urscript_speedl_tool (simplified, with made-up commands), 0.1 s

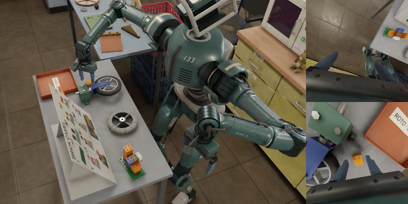R -305 1079 1220, 0 100 0, -95 0 30, 52. L 196 851 574, 0 100 0, -58 0 82, 110. Base. Camera 1129, 4 71 70, 100 -5 0

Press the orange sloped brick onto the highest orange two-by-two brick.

right: speedl(in_tool([-0.001, -0.001, 0.078, 0.00, 0.00, -0.08]), a=5)
right: rq_move(134)
left: speedl(in_tool([0.000, 0.000, 0.000, 0.00, 0.00, 0.00]), a=5)
left: rq_move(0)
set_base([0.000, 0.000, 0.00])
